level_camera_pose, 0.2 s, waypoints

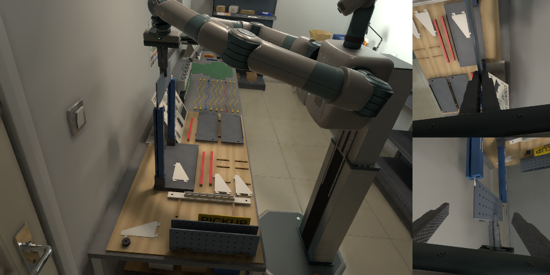R -98 361 1270, -39 47 -79, 86 -13 -50, 126. L -145 373 1074, 1 98 18, -100 0 4, 4. Base. Camera 861, 4 53 85, 100 -7 0
R476590567461547421586487450126 L464593518501598518400500504004 B500500500

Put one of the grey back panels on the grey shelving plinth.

L464604518501598517400500504000
